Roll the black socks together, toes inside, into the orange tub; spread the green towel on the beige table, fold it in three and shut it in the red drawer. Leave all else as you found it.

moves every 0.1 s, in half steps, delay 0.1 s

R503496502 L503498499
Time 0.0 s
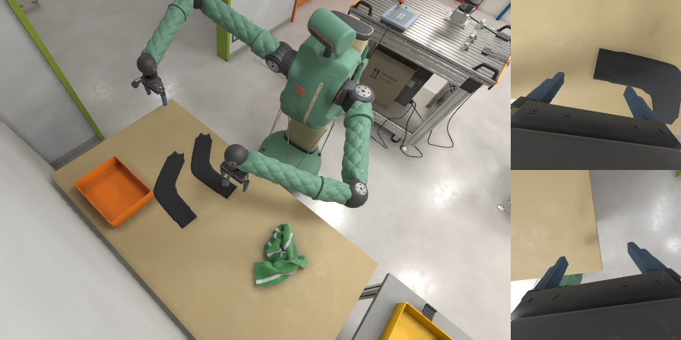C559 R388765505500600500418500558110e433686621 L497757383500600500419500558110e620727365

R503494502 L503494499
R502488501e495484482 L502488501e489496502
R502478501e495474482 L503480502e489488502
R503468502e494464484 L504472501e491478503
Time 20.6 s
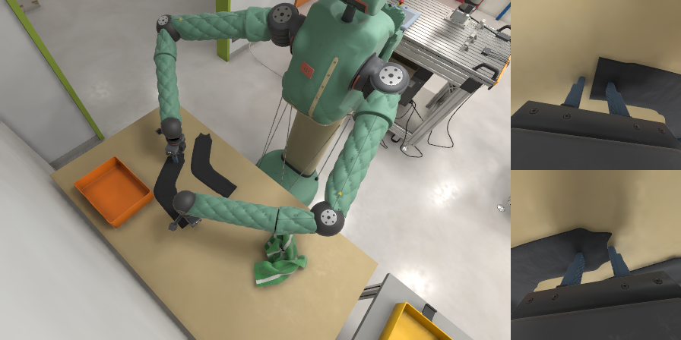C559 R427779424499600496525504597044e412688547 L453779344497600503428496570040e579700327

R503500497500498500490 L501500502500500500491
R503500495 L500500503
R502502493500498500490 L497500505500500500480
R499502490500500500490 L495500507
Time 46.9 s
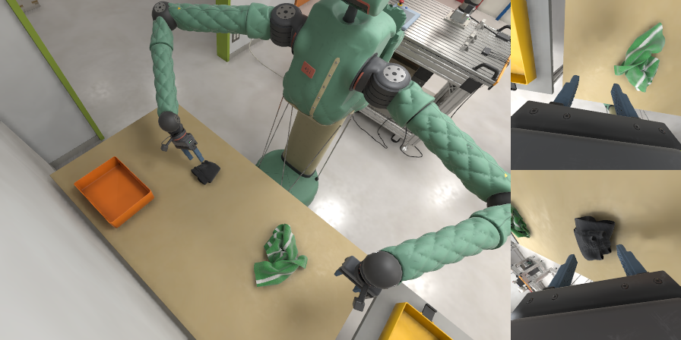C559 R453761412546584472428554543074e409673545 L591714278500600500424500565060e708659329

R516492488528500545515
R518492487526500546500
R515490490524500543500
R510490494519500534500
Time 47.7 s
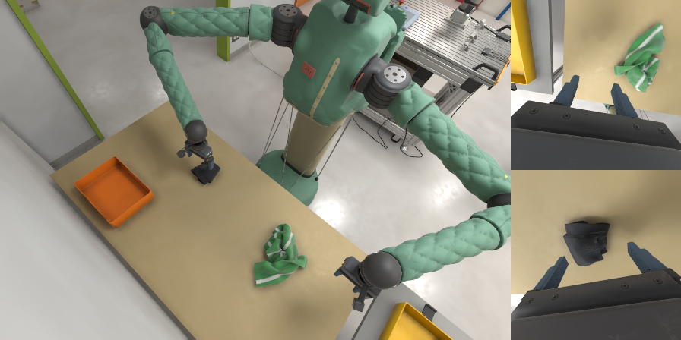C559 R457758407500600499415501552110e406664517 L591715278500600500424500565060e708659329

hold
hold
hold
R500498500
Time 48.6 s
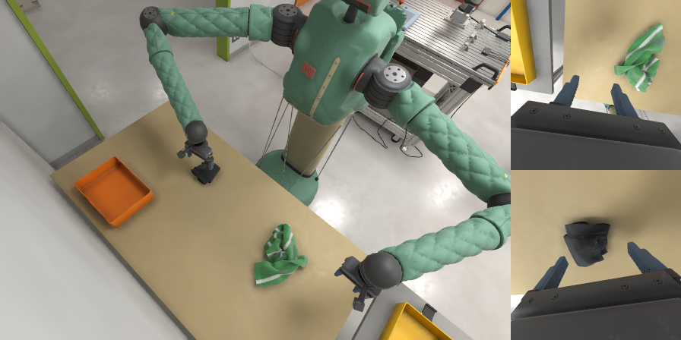C559 R457758407500600499414500552110e406664516 L591715278500600500424500565060e708659329

R526534493503506500500
R528548492502508499500
R522556495500506500500
R513558500500504500500e506534471
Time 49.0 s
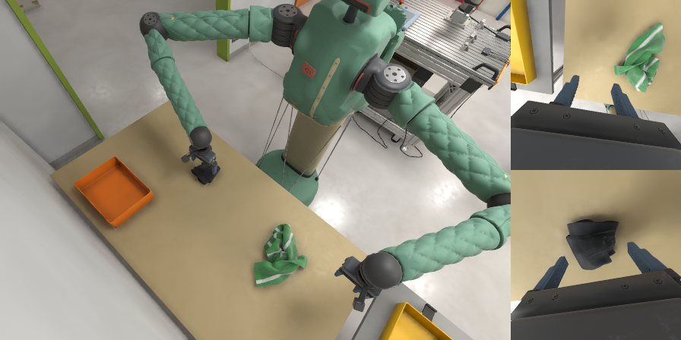C559 R462765405500600501417500555110e407667511 L591715278500600500424500565060e708659329

R504552502e506528476
R501542504498500501496e506524482
R500524503498500501500e504516486
R500512503500500500468
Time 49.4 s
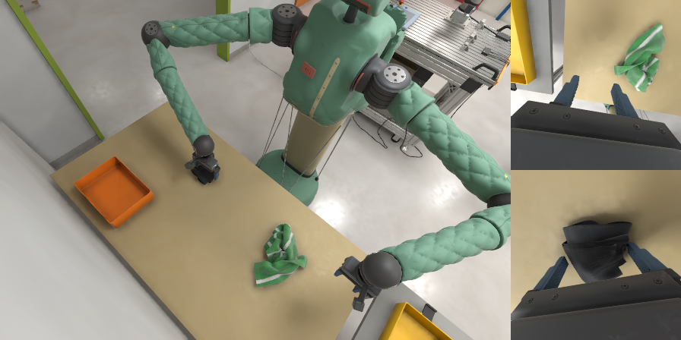C559 R464776405500600501418500557110e408673507 L591714278500600500424500565060e708659329

R498502501
R497498500500500500490
R497496500499500498490
R499498498499500498490
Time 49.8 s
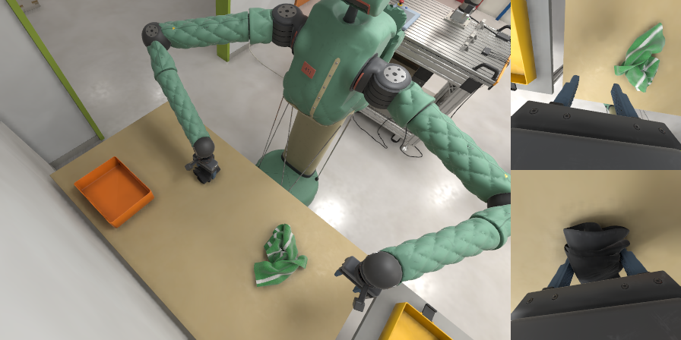C559 R464778405500600501418499557075e408674507 L591715278500600500424500565060e708659329

R497498500500500500490
R499498498498500501490
R498496501498500501490
R498496501500500500490
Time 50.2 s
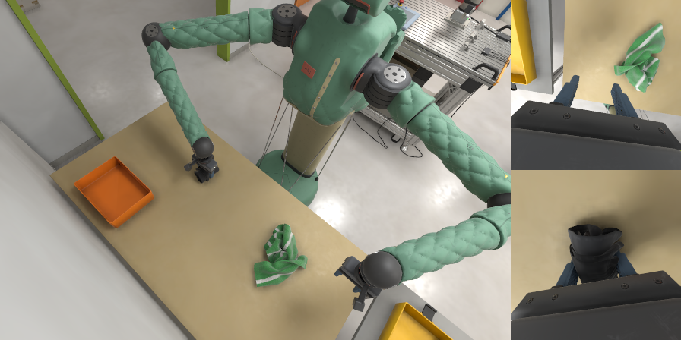C559 R463778404500600500418500557055e408674506 L591715278500600500424500565060e708659329

R498496501500500500490
R501498502500500500490
R500498503500500500490
R500498503500500500490
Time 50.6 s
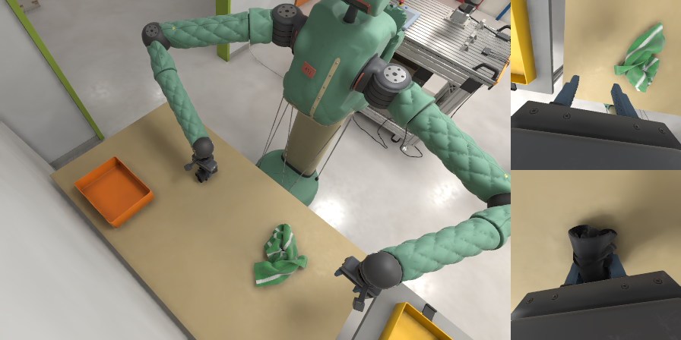C559 R463778404500600500418500557036e408674506 L591715278500600500424500565060e708659329

R500498503500500500490
R500498503500500500490
R500498503500500500490
R498494501500500500490
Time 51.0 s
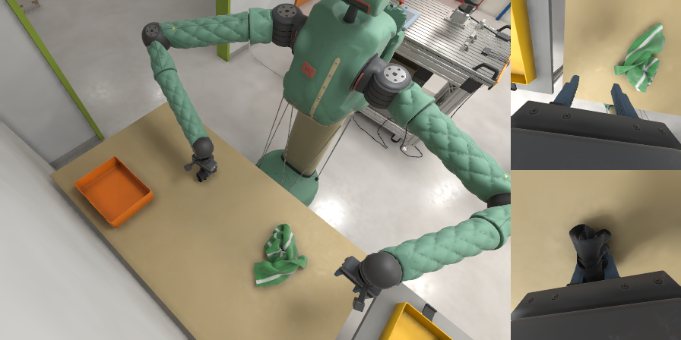C559 R463778404500600501418500557022e408674506 L591715278500600500424500565060e708659329

R494482500500500500490
R486462499500500500490
R476434497500500500490e495468507
R465418490497500500500e495460510
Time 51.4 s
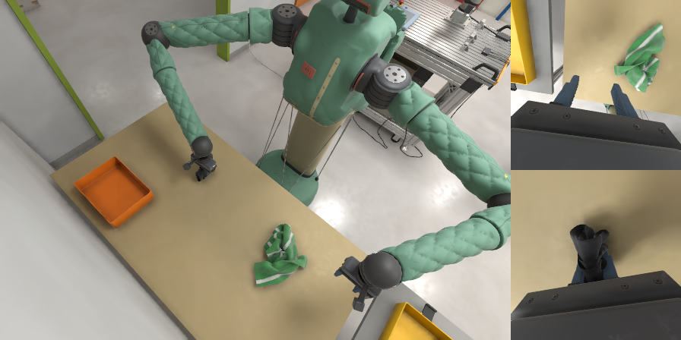C559 R462776403500600500418500557019e408672507 L591715278500600500424500565060e708659329

R450418482494502500500e495460515
R434432475494502500500e496472514
R419450470494502500500e498482507
R409460465493504498500e498488507
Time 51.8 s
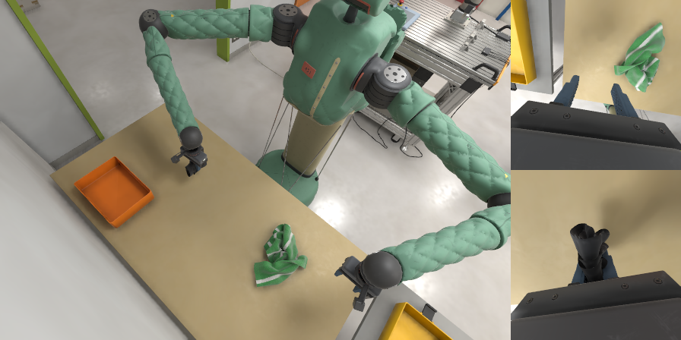C559 R451759399500600498418502557019e406663513 L591714278500600500424500565060e708659329

R402464463490504498500e500490500
R404466462489504499500e500494497
R404466462489504499500e501498492
R405470463490504498500e501500486
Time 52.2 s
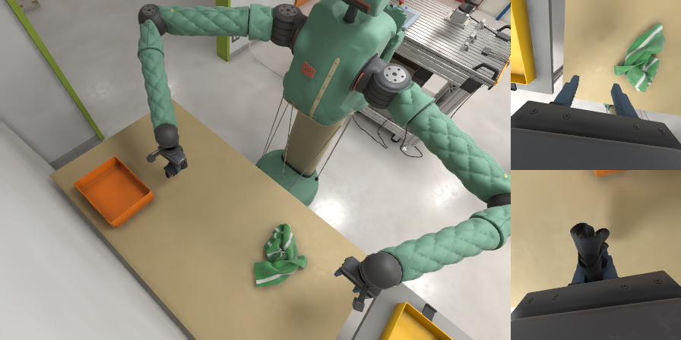C559 R431751391502600491419506559019e406660515 L591714278500600500424500565060e708659329

R401470461490502498500e501502480
R404476462492502499500e502508475
R402490463492504499500e503514466
R399500460489504499500e503518458
